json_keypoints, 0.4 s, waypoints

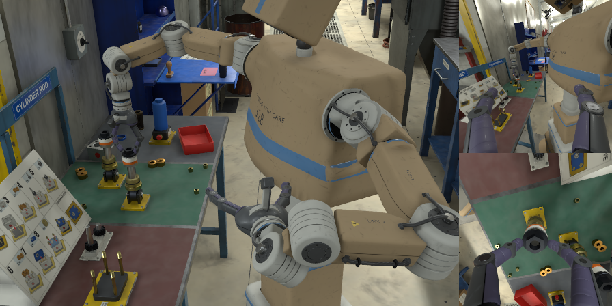R 351 -559 222, 0 0 -100, 71 -70 0, 41, tips 0 -29 146, 0 28 147. L 281 257 485, -22 -97 -7, -97 23 -6, 126, tips 0 75 146, 0 -74 147. Base. Camera 641 1047 1013, -34 -82 -46, -92 39 -3
{"right": {"points": [351.3, -559.6, 342.1, 329.5, -538.1, 222.2, 372.8, -580.8, 222.1], "thumb": [0.0, -29.3, 145.9], "index": [0.0, 28.1, 146.8]}, "left": {"points": [307.4, 373.6, 492.9, 209.7, 273.5, 480.4, 351.8, 240.4, 488.6], "thumb": [0.0, 74.6, 146.0], "index": [0.0, -74.1, 146.5]}, "base": [0.0, 0.0, 0.000]}

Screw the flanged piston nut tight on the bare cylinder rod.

{"right": {"points": [350.6, -559.6, 341.5, 321.3, -561.8, 221.4, 380.6, -556.3, 221.6], "index": [0.0, 28.8, 145.9]}, "left": {"points": [307.4, 372.8, 493.0, 209.7, 272.6, 480.5, 351.8, 239.6, 488.8]}, "base": [0.0, 0.2, 0.001]}
